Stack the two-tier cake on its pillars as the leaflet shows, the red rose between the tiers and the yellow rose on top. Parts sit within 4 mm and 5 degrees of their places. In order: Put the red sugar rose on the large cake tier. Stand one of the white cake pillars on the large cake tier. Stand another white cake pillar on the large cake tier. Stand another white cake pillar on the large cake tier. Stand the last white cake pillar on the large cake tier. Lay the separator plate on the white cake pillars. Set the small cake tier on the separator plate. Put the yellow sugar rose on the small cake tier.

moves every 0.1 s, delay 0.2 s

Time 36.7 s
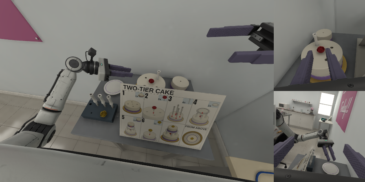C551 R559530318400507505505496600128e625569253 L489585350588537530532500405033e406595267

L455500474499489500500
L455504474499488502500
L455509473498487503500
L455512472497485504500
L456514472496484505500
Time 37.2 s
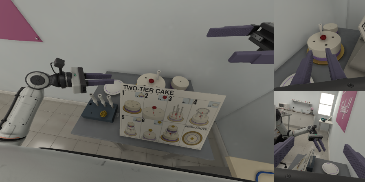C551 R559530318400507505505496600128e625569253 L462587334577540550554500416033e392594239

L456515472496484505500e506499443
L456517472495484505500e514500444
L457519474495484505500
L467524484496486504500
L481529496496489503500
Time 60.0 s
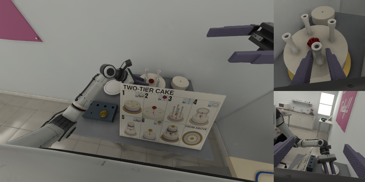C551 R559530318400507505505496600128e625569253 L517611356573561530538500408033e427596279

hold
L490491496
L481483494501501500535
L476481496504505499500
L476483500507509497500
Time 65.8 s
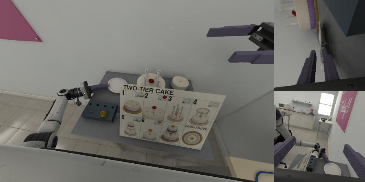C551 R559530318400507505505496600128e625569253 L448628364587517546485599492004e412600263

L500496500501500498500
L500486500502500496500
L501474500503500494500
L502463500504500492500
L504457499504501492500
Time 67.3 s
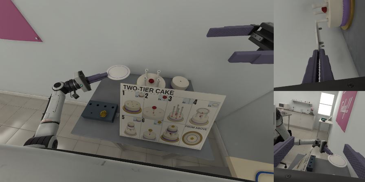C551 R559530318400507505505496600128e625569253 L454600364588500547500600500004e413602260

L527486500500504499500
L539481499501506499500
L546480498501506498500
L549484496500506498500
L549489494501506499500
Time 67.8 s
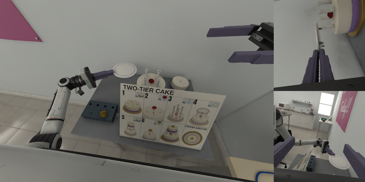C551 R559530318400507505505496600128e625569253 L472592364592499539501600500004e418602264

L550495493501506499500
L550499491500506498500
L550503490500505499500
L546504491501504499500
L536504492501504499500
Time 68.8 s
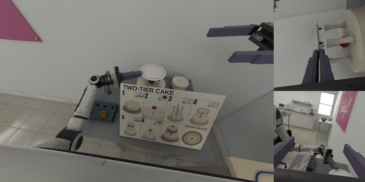C551 R559530318400507505505496600128e625569253 L509592359597497526503600501004e434605267

hold
L500503501500501500500
L501507501500502500500
L501509501
L500509501
L500508500
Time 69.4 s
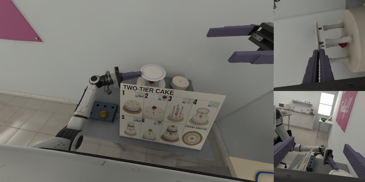C551 R559530318400507505505496600128e625569253 L509595359597497524503600501004e435604269

L500507500499500500518
L500505500
hold
hold
hold
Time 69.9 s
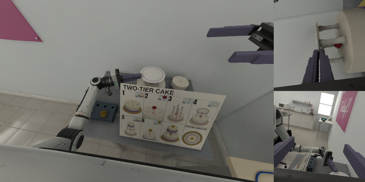C551 R559530318400507505505496600128e625569253 L509598359597497524503600500013e435605269

hold
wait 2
Re504496497
Re510488492
Re514481488
Re515477487
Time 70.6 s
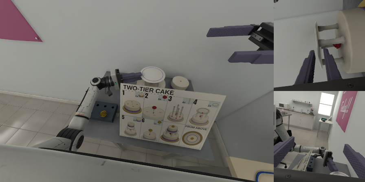C551 R559529318400507505505496600128e627566251 L509598359597497524503600500022e435605268

Re513478488
Re511479489
Re509480491
Re508480492
hold
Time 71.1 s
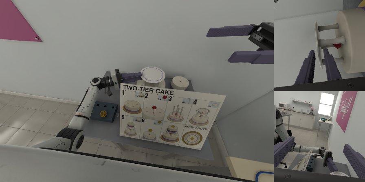C551 R559530318400507505505496600128e634555246 L509598359597497524503600500022e435605269

Re502494498
hold
hold
hold
R499511510500504498500 L490500498
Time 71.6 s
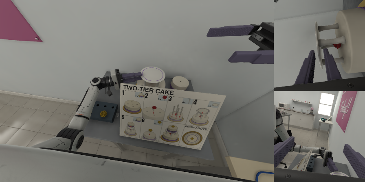C551 R559530318400507505505496600128e635551244 L509598359597497524503600500022e435605269

R498522522499508495500 L479500495
R498532531498512493500 L468498492
R498537536498514492500 L462494489
R500541536497515491500 L462488487
R502542536497516491500 L466483487
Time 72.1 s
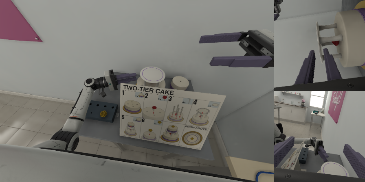C551 R558542330404516521521496598128e635553245 L496597356597497524503600500022e428605264

R505543533496516492500 L473484489
R507543530496516492500 L481488492
R510543528496516492500 L491494496
R513543525495516493500e502497496
R516544521494516493500e502497496
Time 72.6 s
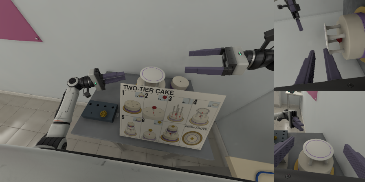C551 R561565348417533545547497588128e634555245 L483590351597498524502600500022e420605260

R519544518495516493500e502498496
R522545514494516494500e502500494
R525545511494516494500
R527546508494516495500
R529546504494516496500
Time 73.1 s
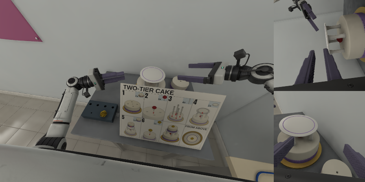C551 R573592357440548564573499569128e635554243 L484590351597497524503600500022e420605260

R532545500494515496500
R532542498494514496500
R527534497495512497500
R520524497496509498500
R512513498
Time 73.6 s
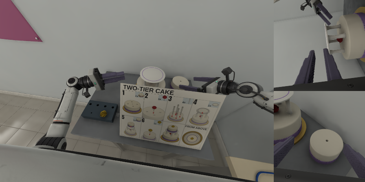C551 R587612358460557571587500550128e636555240 L484590351597497524503600500022e420605260

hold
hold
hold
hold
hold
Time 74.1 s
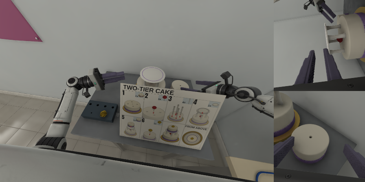C551 R590616357463559571589500546128e636555240 L484590351597497524503600500022e420605260

R490508499
R482517500
R481521507
R484520516
R488528518
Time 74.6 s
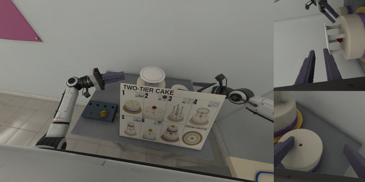C551 R584620359462558572589500546128e634558243 L484590351597497524503600500022e420605261

R492535518
R495541515e485514523 L501501502500500500500
R501545513
R509544509
hold
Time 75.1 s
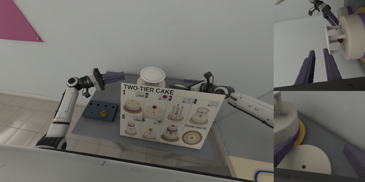C550 R576623371458554573588506546128e628564255 L484589351597497524503600501022e421605261

hold
hold
R513519497
R513506497
R513490496
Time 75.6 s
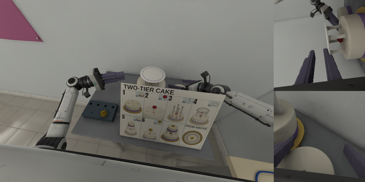C550 R575624370458556571589507546128e627564255 L484589351597497524503600501022e421605261

R510477493
R508472481502497497500
R509483465502494498500
R510494454501493499500
R509500451499494499500
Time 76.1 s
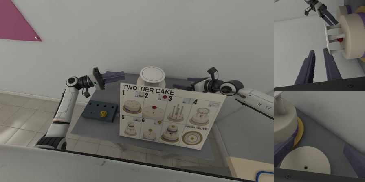C551 R580615361460559570587500549128e634557246 L484589351597497524503600501022e420605260

R505502458498496499500
R502503469
R501503483499498500500
hold
hold
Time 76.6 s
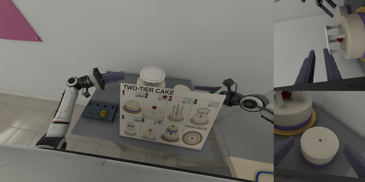C551 R583616342457561567584500555128e639550231 L484589351597497524503600501022e420605261

hold
R500510504
R500519508
R497522513
R492520516
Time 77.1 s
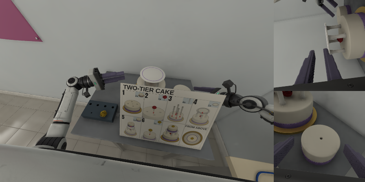C551 R583621344456561566583500555128e638553233 L484589351597497524503600500022e420605260

R489519518
R489518519
R490516517e491510519
R492513514
R496507508
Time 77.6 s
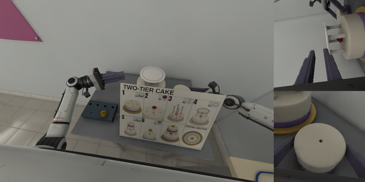C551 R577630353456561566583500555128e633561244 L484590351597497524503600500022e420605260

hold
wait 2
R500500500500500500494
hold
hold
R500500500500500500494
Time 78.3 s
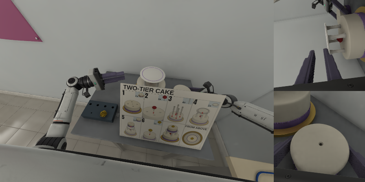C551 R576632355456561566583500555128e632562246 L484590351597497524503600500022e420605260

hold
R500500500500500500494
hold
hold
R500497500
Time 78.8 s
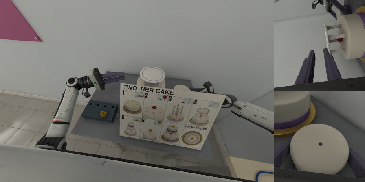C551 R576632355456561566583500555120e632562246 L484590351597497524503600501022e420605260

R500486500
R500471501
R499455504
R498448504501498500500
R495445507501496500500
R491447509500495501500
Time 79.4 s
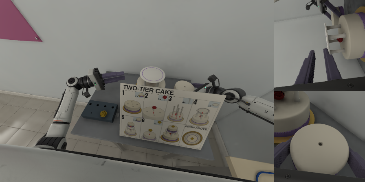C551 R576616355456561566583500556120e634556244 L484590351597497524503600500022e420605260

R481451509500495501500
R472456507501496500500
R465460504501496500500
R462464502501496500500e493490520
R464469502501497500500e493490519
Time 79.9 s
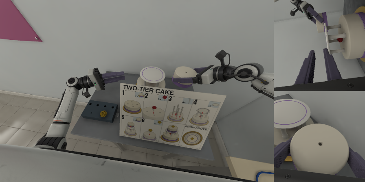C551 R564591359450561561578500563120e633550251 L484590351597497524503600500022e420605260

R467476501500498501500
R478492500500498501500
R489505500
R497508499
hold
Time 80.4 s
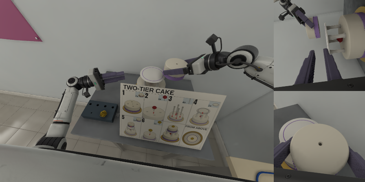C551 R550584360448561560575500566120e629548258 L484590351597497524503600500022e420605260

hold
hold
hold
R488499504
R474501508
R464502511
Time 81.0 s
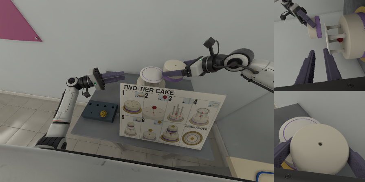C551 R548585360448561560575500566120e628549260 L483590351597497524503600501022e420605260

R461502512
R460501512
R462502511
R471503508
R481504505
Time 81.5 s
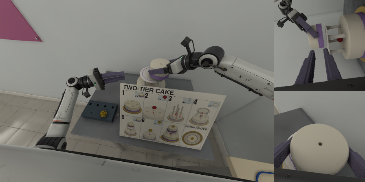C551 R528587366448561560575500566120e617552274 L484590351597497524503600500022e420605260

R492507502e494501505
R497509500500500500510
R500505500
R500502499
hold
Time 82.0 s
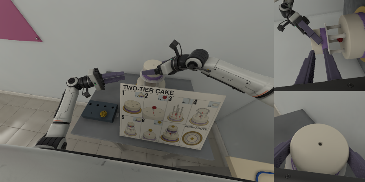C551 R522590368448561560575500566127e613553277 L484590351597497524503600501022e420605260

hold
hold
hold
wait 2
R508492491 L500502497496498500500
R515482482 L500504495491495500500
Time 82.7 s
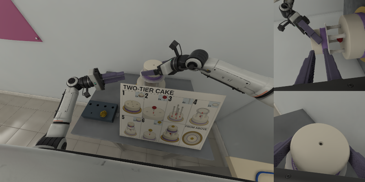C551 R522591368448561560575500566128e613554277 L484590351597497524503600500022e420605260

R521472475 L500505493487493501500
R524468472 L499506492485492500500
R526465472 L499507491484491499500
R525462474 L500507491484491499500
R524459477 L500507491485491499500e491501477
